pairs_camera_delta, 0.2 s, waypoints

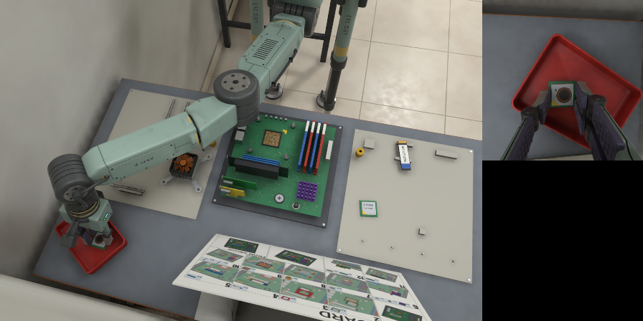R -333 176 906, -9 58 81, -97 -25 7, 34. Base. Camera 1681, -7 -42 -90

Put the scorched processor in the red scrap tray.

grip=+12 | base forward=+0 left=+0 turn_left=+0.0
